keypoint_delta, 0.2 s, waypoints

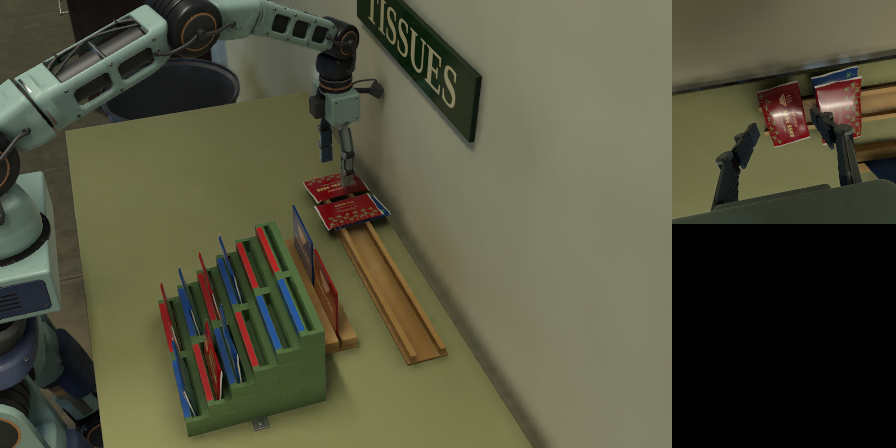R -4 898 1358, 0 100 -1, 42 -1 -91, 89. Base. Camera 971, 0 61 79, 100 1 0

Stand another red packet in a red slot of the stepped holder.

R495517497 B500500500
